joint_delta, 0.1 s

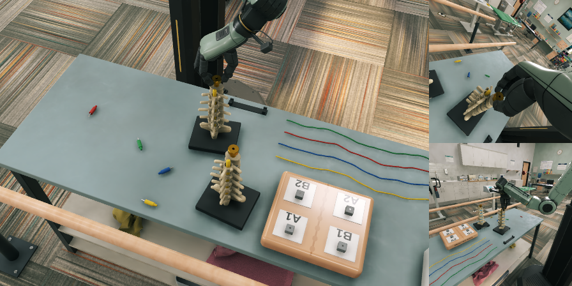R joints 45 16 100 -41 -112 75, 336 -432 264, -1 0 -100, -73 -68 1, 19, tips 18 35 148, 30 74 150, 8 74 149, -13 52 67. Torso joints 825. Base. Camera 867 -1078 1097, -38 46 -81, 77 64 1

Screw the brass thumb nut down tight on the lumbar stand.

R509470550524554398487t500500500i500500500r500500500 B500500500
